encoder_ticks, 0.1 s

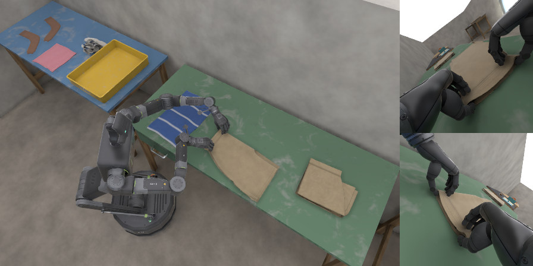R joints 83 1 -85 90 18 -87 87, 568 119 822, 32 7 -94, 95 0 32, 23, tips 16 24 124, 21 63 125, 4 61 125, -12 60 122, -28 66 109. L joints 74 41 -53 61 108 -60 -52, 663 227 822, 12 -31 -94, -53 78 -33, 26, tips 16 -23 124, 21 -64 125, 4 -63 125, -13 -61 121, -28 -65 109. Torso joints 174. Base. Camera 571 -853 2458, -3 55 -83, 100 -3 -6
2997,2064,1082,3075,2249,1056,3041,23,16,24,124,21,63,125,4,61,125,-12,60,122,-28,66,109,2893,2512,1446,2746,3280,1362,1454,26,16,-23,124,21,-64,125,4,-63,125,-13,-61,121,-28,-65,109,174,0,0,2048

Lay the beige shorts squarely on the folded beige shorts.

2993,2066,1075,3070,2234,1066,3045,16,15,27,124,21,58,125,4,56,125,-12,54,122,-28,60,109,2883,2505,1452,2740,3286,1370,1435,19,15,-26,125,21,-60,126,4,-58,125,-13,-56,121,-28,-60,109,174,0,0,2048
